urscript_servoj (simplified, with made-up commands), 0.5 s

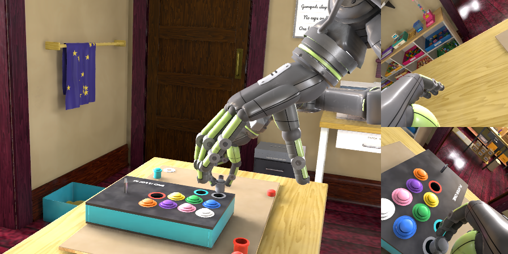R joints 83 59 -83 126 52 -85 78, 457 -223 103, -1 0 -100, 98 -17 -1, 21, tips 15 27 124, 24 61 125, 7 63 125, -10 43 56, -22 41 51. L joints 101 65 -63 120 82 -98 52, 423 267 293, 0 0 -100, -100 0 0, 96, tips 15 12 123, 21 -106 124, 4 -106 125, -13 -107 122, -28 -104 102. Torso joints 366. Base. Camera 469 773 461, 6 -97 -23, -100 -8 5
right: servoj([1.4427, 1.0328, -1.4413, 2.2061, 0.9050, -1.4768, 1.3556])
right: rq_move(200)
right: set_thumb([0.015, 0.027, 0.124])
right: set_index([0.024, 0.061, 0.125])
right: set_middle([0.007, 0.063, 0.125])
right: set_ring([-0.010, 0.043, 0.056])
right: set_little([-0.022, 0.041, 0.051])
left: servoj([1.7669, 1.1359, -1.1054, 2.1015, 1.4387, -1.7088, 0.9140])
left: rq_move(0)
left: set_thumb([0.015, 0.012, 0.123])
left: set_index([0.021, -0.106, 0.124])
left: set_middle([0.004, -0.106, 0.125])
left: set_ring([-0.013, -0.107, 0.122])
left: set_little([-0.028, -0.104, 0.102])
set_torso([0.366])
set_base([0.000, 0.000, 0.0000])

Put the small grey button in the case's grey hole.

right: servoj([1.4133, 1.0289, -1.4539, 2.1923, 0.8705, -1.4515, 1.3600])
right: rq_move(241)
right: set_thumb([0.016, 0.040, 0.120])
right: set_index([0.023, 0.054, 0.123])
right: set_middle([0.006, 0.057, 0.123])
right: set_little([-0.021, 0.041, 0.051])
set_base([0.000, 0.000, 0.0001])
